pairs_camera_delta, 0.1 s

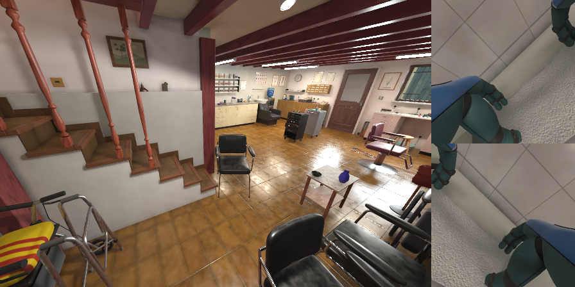R -2123 -346 2477, -1 92 40, -88 18 -43, 50, tips 15 14 125, 21 79 125, 4 80 125. L -2036 -281 2325, -1 92 40, 88 -18 43, 50, tips 15 -14 125, 21 -79 126, 4 -80 126. Base. Camera 1580, 1 -92 -39

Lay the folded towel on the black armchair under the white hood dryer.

R: position x=-6 y=+18 z=+11 rotation rx=-0.1 ry=-0.1 rz=+0.0 grip=+1 thumb thumb_x=+0 thumb_y=-1 thumb_z=+0 index index_x=+0 index_y=+0 index_z=+0 middle middle_x=+0 middle_y=+0 middle_z=+0 | L: position x=-6 y=+17 z=+12 rotation rx=+0.0 ry=-0.1 rz=+0.0 thumb thumb_x=+0 thumb_y=+0 thumb_z=+0 index index_x=+0 index_y=+0 index_z=+0 middle middle_x=+0 middle_y=+0 middle_z=+0 | base forward=+0 left=+0 turn_left=+0.0
